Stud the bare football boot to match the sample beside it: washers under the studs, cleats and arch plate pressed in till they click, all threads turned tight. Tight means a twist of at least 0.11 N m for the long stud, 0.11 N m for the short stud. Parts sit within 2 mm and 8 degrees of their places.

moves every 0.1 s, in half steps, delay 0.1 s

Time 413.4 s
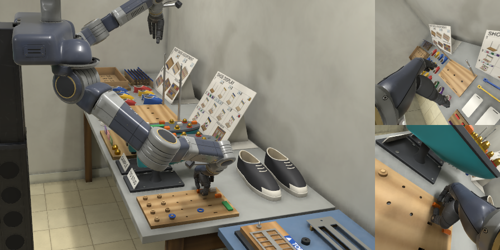C520 R525690603498600505466494594009t518530606i518564608m506543574r490540566l478539559e489616523 L474582771500600499499499400096t515512623i521394624m504394625r487393622l472396602e409571724

hold
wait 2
Rt500505500i501495500
hold
Ri501495500
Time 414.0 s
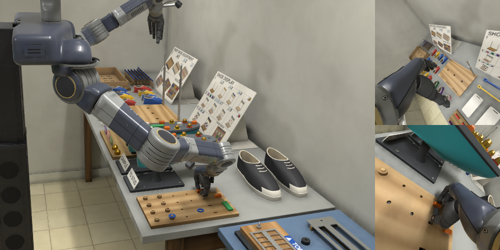C520 R525690603498600505466494594008t518531606i518563608m506543574r490540566l478539559e489617523 L474582771500600499499499400096t515512623i521394624m504394625r487393622l472396602e409571724

Rt500502500i500497500
Ri500498500
Rt500502500
Rt500501498i500496498
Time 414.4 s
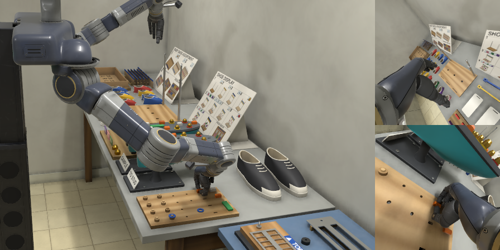C520 R525690603498600505466494594001t518535607i518558608m506543574r490540566l478539559e489617523 L474582771500600499499499400096t515512623i521394624m504394625r487393622l472396602e409571724

Rt501507495i502490494m500500497r500500497l501500498
Rt502513492i503486491
Rt501511494i502489494m500500497r500500497l501501497
Rm500500497r500500497l501500497
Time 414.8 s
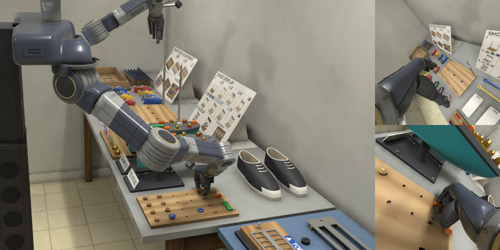C520 R525690603498600505466494594000t518535605i519556607m506543572r490541564l479539558e489617523 L474582771500600499499499400096t515512623i521394624m504394625r487393622l472396602e409571724

Rt501510495i502490495m500500497r500500497
Rt501509496i502491496m500500497r500500497l500500498
Rt501507496i502492496m500500497r500500497l500500498
Rt501506497i501494497m500500497l500500498
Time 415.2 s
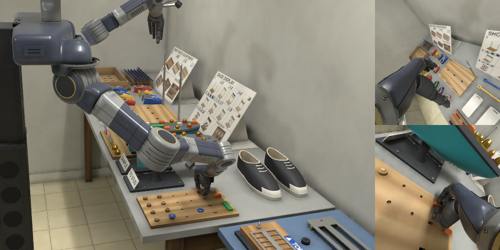C520 R525690603498600505466494594000t518535606i519556608m506543568r490540561l479539555e489617523 L474582771500600499499499400096t515512623i521394624m504394625r487393622l472396602e409571724

R497492498t500504498i500496498m500500497r500501497l500501498
R497482498t500503498e505488496
R498470496t500502499i500497499m500501498e507480493
R498460496i500498499m500501500r499501500l500501500e507480490
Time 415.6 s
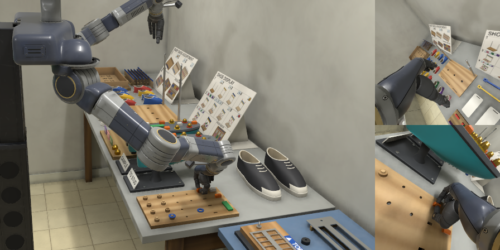C520 R525689603498600505466494594000t517535606i519556608m506543565r490541557l479540552e489615522 L474583771500600499499499400096t515512623i521394624m504394625r487393622l472396602e409571724

R495444497t501502499m500501501r499501501e506474485
R492422494t501501500i500499499m500500503r500500502l500500501e506462477
R491406491r500500502l500499502e506452475
R490398490m500499503r500500502e504450473
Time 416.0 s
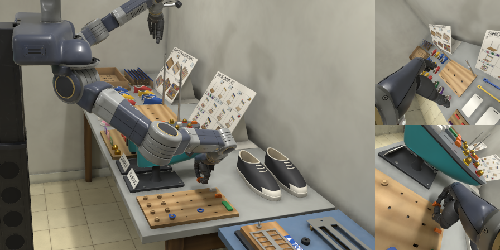C520 R524676603498600505466494594001t518535606i519556608m506544565r490542558l478541553e490609518 L474582771500600499499499400096t515512623i521394624m504394625r487393622l472396602e409571724

R489394492t500503499i500498499e503448475
R489394492i501497498m500500501e504448481
R482400504t500504498m500501499r500500499l501501499e505450489
R467412526i501496498m500501498r500500498e512452504
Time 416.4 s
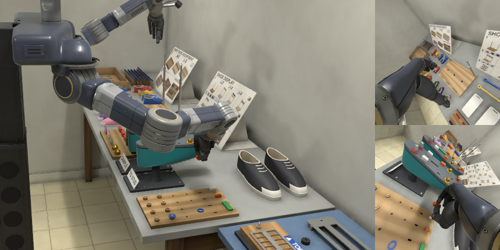C520 R522654601499600506466494594000t518535606i519556608m506543568r490542560l478540554e491597512 L474582771500600499499499400096t515512623i521394624m504394625r487393622l472396602e409571724

R452436550t500504498m500501497r500501498l500501498e516466516
R441466569t500505498i500495498r500501498e521478530
R438492576m500500498r500501498l500501498e524492542
R442510571m500500498e523496543
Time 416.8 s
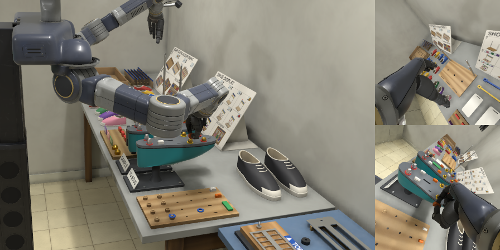C520 R513640611498600505466494594000t518535606i519556608m506545565r490542558l478541552e494589514 L474582771500600499499499400096t515512623i521394624m504394625r487393622l472396602e409571724

R457522553t501504498
R478528524i501496498
R491524506t501503499m500500501l500499501
R497512498i500497499m500500502r500500501
